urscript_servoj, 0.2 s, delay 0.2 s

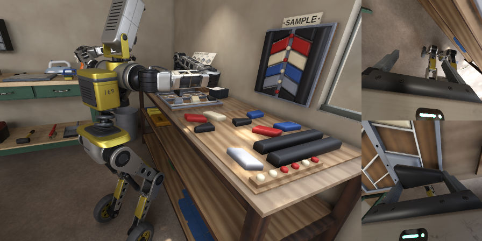R joints 90 34 -74 109 -86 102 105, 401 -97 110, 3 5 -100, -50 -87 -6, 99. L joints 146 75 -122 128 -66 100 -129, 302 296 158, 0 0 -100, 0 -100 0, 110. Torso joints 333. Base. Camera -452 -774 364, 73 56 -39, 61 -79 3
servoj([1.5656, 0.5889, -1.2866, 1.8981, -1.4941, 1.7809, 1.8372]) # right
rq_move(26) # right
servoj([2.5483, 1.3054, -2.1250, 2.2334, -1.1432, 1.7425, -2.2455]) # left
rq_move(0) # left
set_torso([0.333])
set_base([0.000, 0.000, 0.0000])

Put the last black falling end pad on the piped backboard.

servoj([1.5326, 0.4057, -1.3443, 1.8567, -1.5725, 1.7173, 1.9555]) # right
rq_move(49) # right
servoj([2.5487, 1.3043, -2.1246, 2.2337, -1.1423, 1.7418, -2.2444]) # left
